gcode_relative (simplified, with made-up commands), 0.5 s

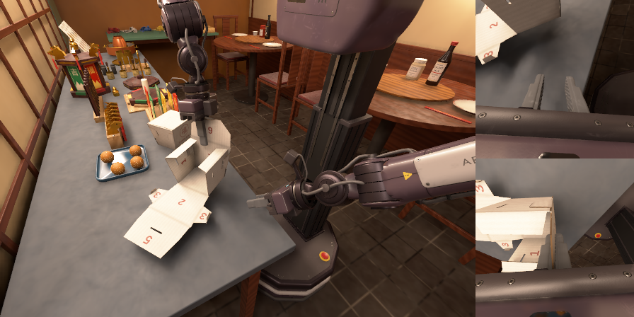R 377 -56 906, 1 22 -98, -82 -56 -13, 1. L 314 129 804, 41 -66 -63, -91 -29 -29, 30. Base. Camera 544 431 1237, -39 -69 -61, -88 48 2

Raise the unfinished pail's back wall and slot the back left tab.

T1 G91 G1 X35.9 Y-23.4 Z16.0 A0.5 B0.0 C26.5 S0.0
T2 G91 G1 X64.6 Y-10.0 Z-8.4 A2.4 B-2.2 C-1.8 S30.0
